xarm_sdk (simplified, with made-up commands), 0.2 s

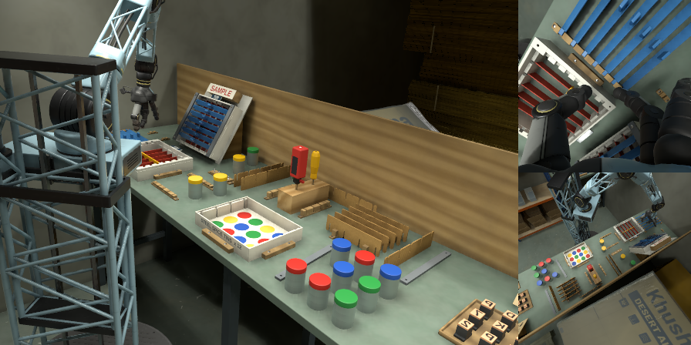R 760 106 124, -4 11 -99, 100 -5 -4, 37, tips 0 -35 176, 30 121 160, 0 26 178, -30 124 157. Base. Camera -1079 -597 672, 93 7 -37, 10 -99 6
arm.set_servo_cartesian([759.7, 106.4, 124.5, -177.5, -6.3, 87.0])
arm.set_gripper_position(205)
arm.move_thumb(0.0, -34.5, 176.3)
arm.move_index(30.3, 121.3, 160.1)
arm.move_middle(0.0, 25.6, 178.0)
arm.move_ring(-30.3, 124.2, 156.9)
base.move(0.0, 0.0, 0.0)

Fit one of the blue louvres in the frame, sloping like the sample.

arm.set_servo_cartesian([772.7, 111.7, 124.3, -177.4, -7.8, 91.5])
arm.set_gripper_position(161)
arm.move_thumb(0.0, -30.5, 175.3)
arm.move_index(30.3, 122.3, 159.1)
arm.move_middle(0.0, 17.6, 176.0)
arm.move_ring(-30.3, 122.2, 159.9)
base.move(0.1, 0.0, 0.0)
